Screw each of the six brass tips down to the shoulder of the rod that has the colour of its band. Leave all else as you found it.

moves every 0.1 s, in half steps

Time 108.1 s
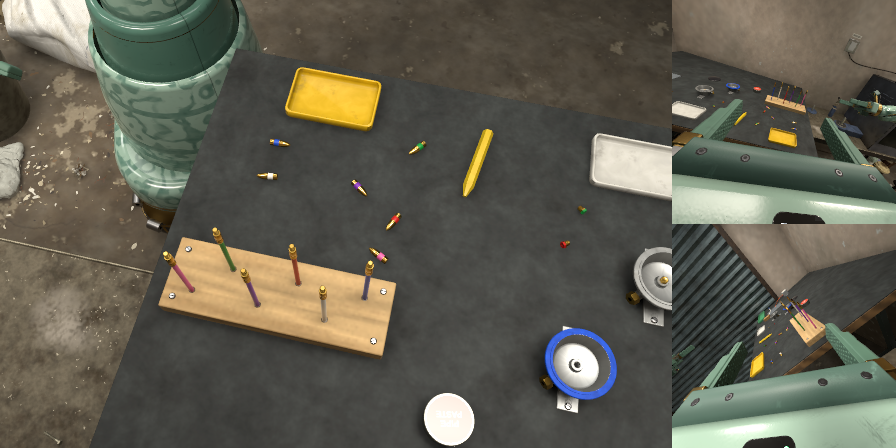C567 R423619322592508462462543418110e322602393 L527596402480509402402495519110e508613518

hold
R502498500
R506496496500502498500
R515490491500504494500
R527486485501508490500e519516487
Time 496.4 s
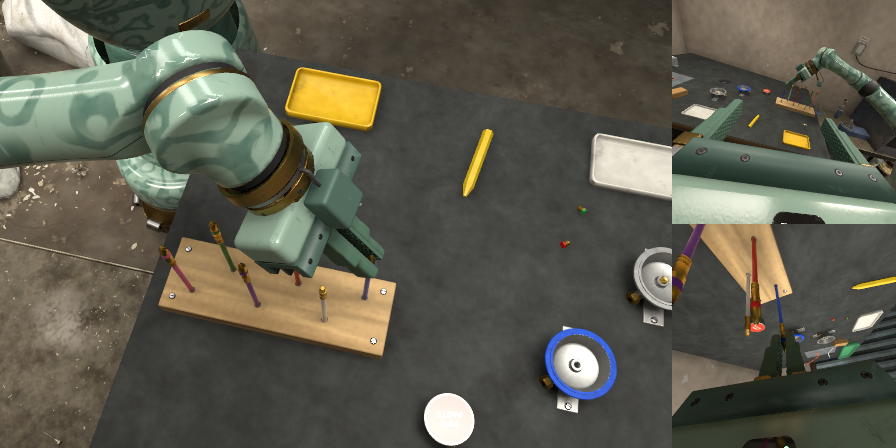C567 R510626292553581474544500590007e410597314 L539596400480509402402494519110e544622519

R500500500502616498500
R498500500502620498500
R498502500502622498500
R498500500502616498500
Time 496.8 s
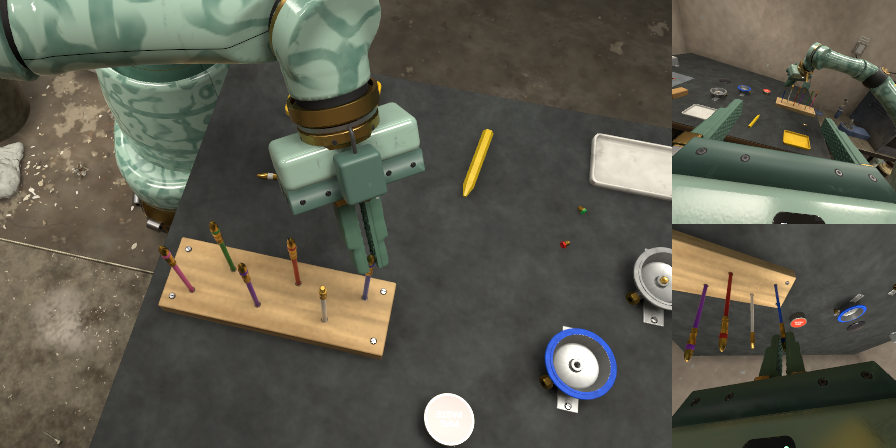C567 R510626292514581443597501525007e426583325 L539596400481509402402494519110e544622519

R498502498502606498500
R498502500500590498500
R498500500498556498500
hold
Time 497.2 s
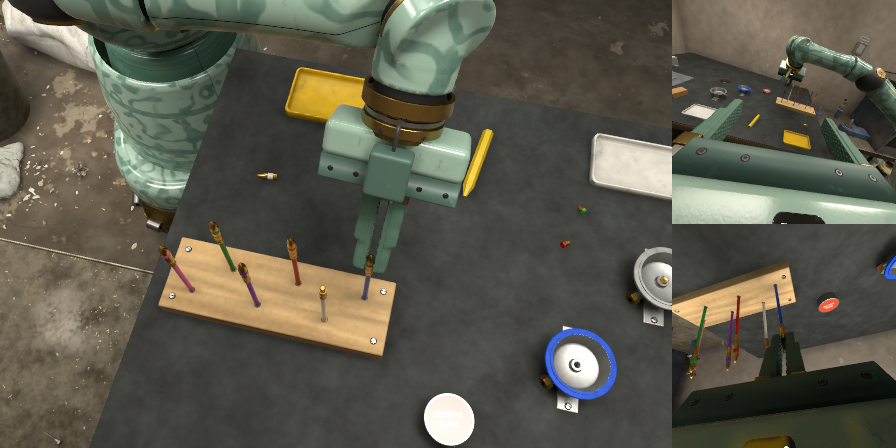C567 R510626292483581443596500472007e448585340 L539596400480509402402494519110e544622519

R498500500500502498500
hold
hold
R498502498502462500507
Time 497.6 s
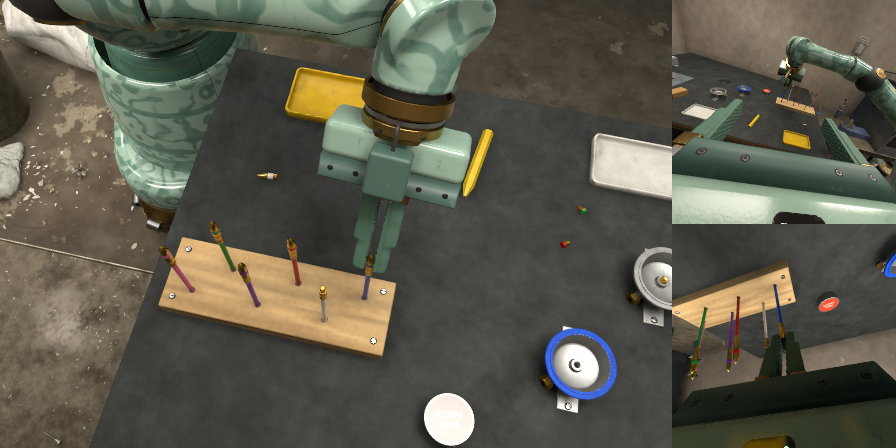C567 R510626292484581443597500474007e448585340 L539596400480509402402494519110e544622519

R498500498500424500500e403466435
R500502500502398500500
R502500506502386500500
R502498506502378500500
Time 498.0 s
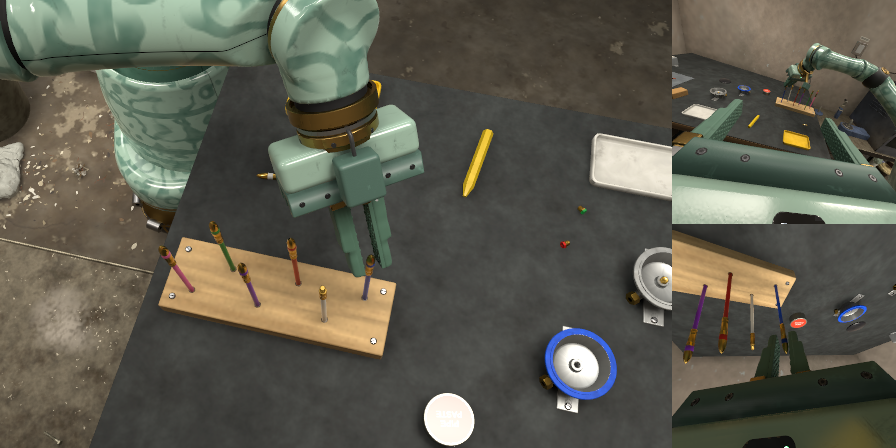C567 R510626292526581448589500545014e426583325 L539596400480509402402494519110e544622519

R502496504500378500500
R502498502498380500500
R502498502500378500500e460588464
R498498500500380500500
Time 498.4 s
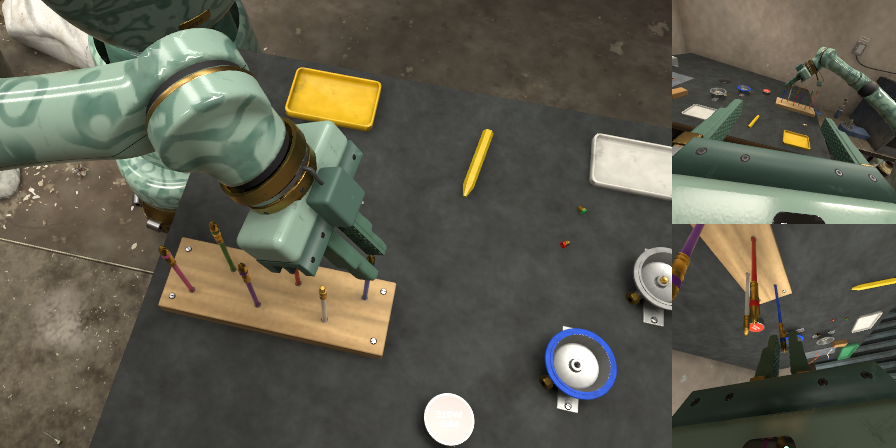C567 R510626293556582486523500597014e411598314 L539596400480509402402494519110e544622519

R498500500500384500500
R500500502500394498500
R502500504502430498500
R500500504
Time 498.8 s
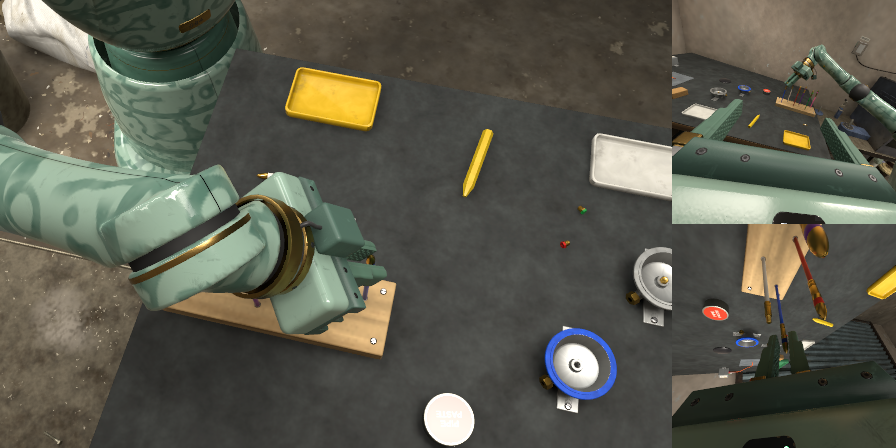C567 R510626293554581523462499593014e421605315 L539596400480509402402494519110e544622519

hold
hold
R500498498498544500495
R500498498498586500500
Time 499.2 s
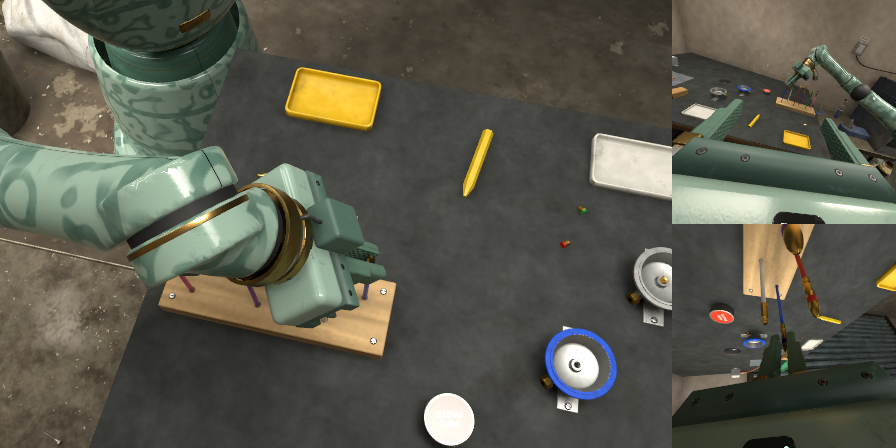C567 R510626293556582516473500596010e418605314 L540596400480509402402494519110e544622519

R496496500500608498497
R498498500500614496500
R498498500502618496497
R498498500502618498500e544422537
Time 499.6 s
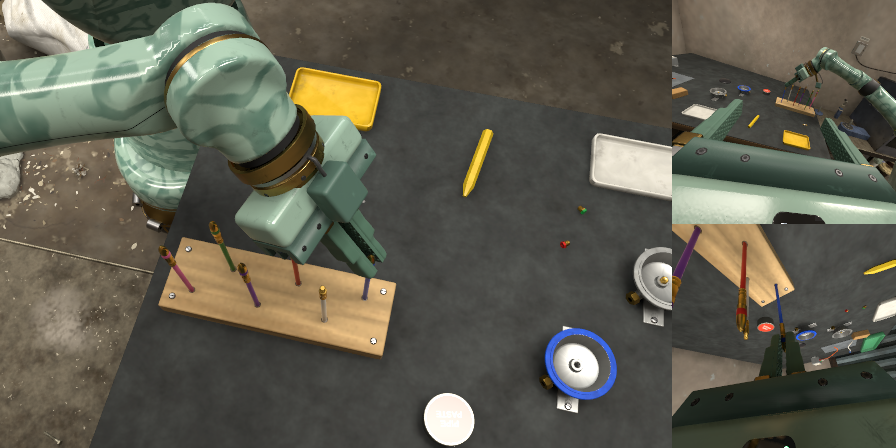C567 R510626292547581464560501580007e412596315 L539596400480509402402494519110e544622519

R498500500502618500500
R496500500502620498500
R496500500502618498500
R496500500500608498500
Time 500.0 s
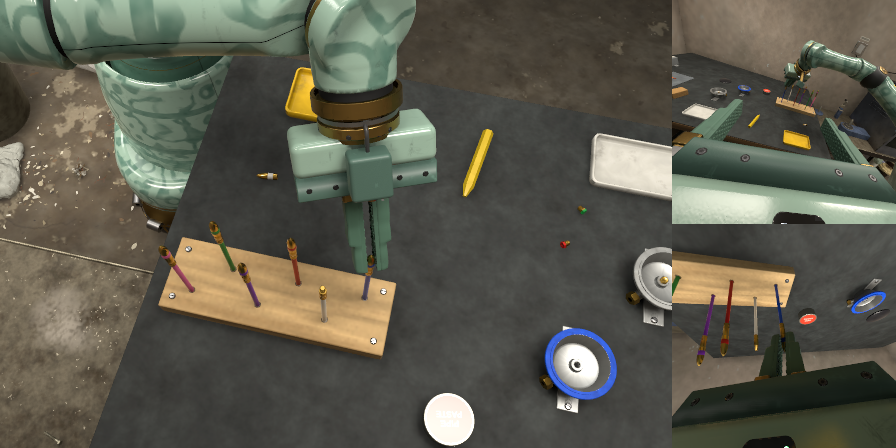C567 R510626292503581442600501507007e432583328 L540596400480509402402494519110e544622520

R496500500500594498500
R498500502500560498500
hold
R498500502498502498500
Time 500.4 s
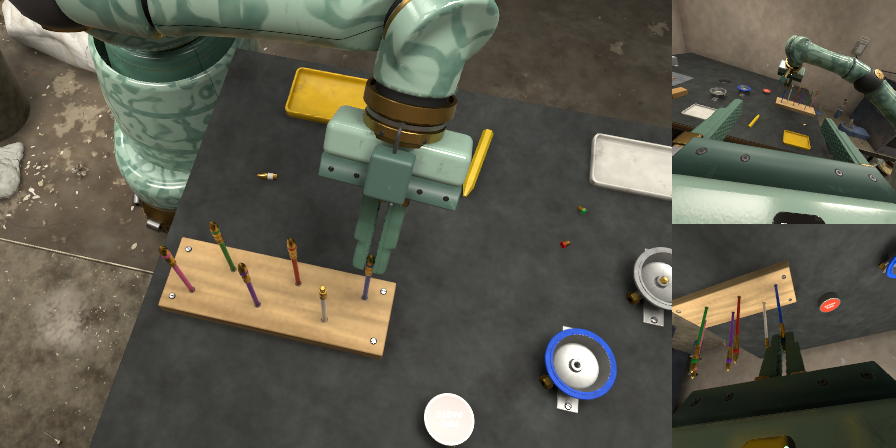C567 R510626292483581444596501472007e448586340 L539596400480509402402494519110e544622519

hold
hold
R498500500502462500507
R498500500500424500500
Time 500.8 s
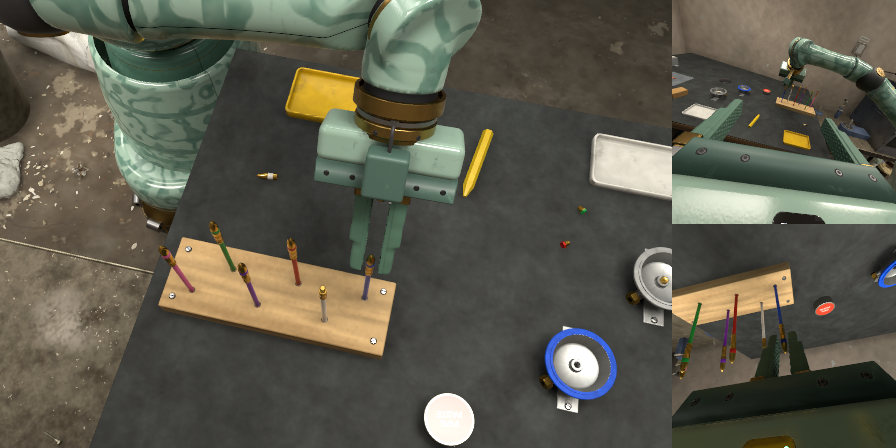C567 R510626292488581442598501481014e445585337 L540596400480509402402494519110e543622519

R498498500500400500500e380486419
R502498502500386500500
R504498504500380500500
R500496502500378500500
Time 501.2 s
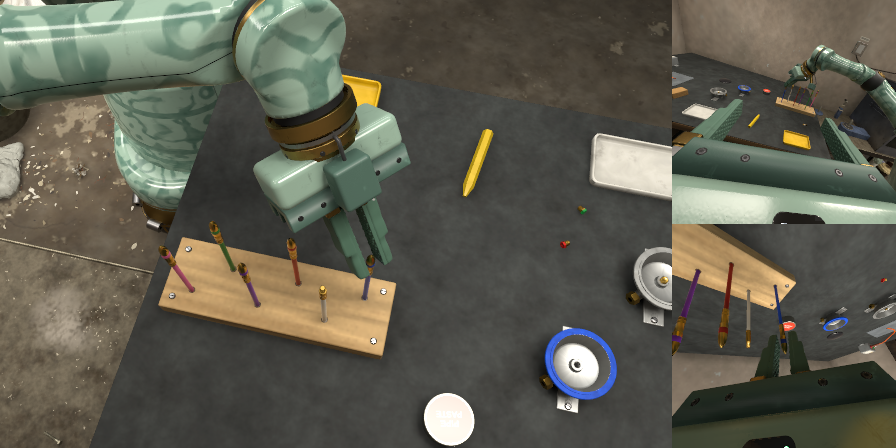C567 R510626292537581455577501564014e420587320 L539596400480509402402494519110e544623519

R498496502500380500500
R500498502500380500500
R500498500498380500500
R500498500498382498500
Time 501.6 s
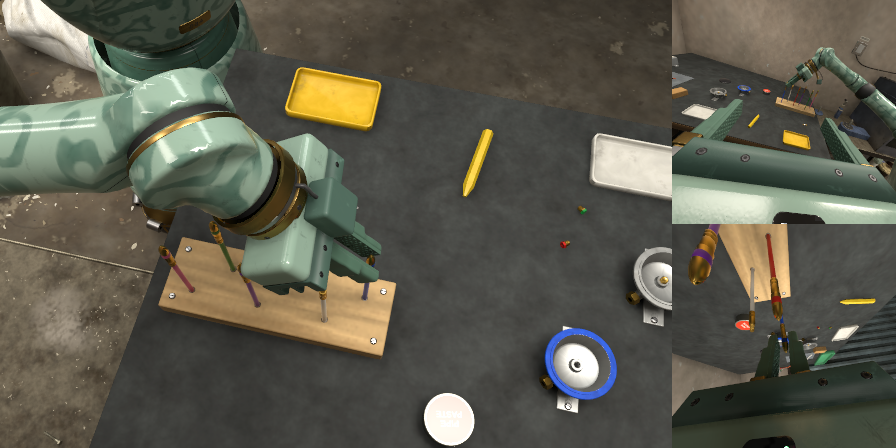C567 R510626292557582492512501599014e411602313 L539596400480509402402494519110e544623519

R500498502500394498500
R500500504500430498500
hold
hold
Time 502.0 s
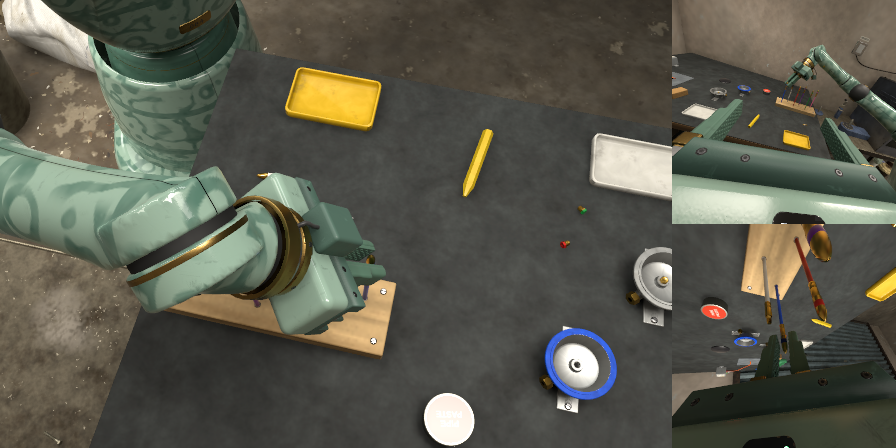C567 R510626293555581522462500592014e420606315 L539596400480509402402494519110e544623519

hold
R502498498500546502495e458488492
R502498498502590502500
R498496500500612498497
